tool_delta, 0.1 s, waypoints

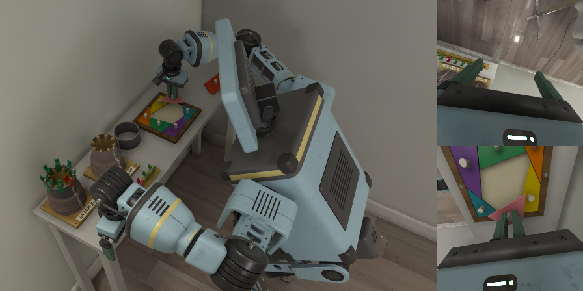R -118 1198 1239, 0 100 0, -93 0 37, 11. L -185 985 519, 0 100 0, -37 0 -93, 110. Base. Camera 1267, 4 77 64, 100 -5 0

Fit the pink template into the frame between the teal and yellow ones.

R509494528500500519489 L500500500 B500500500
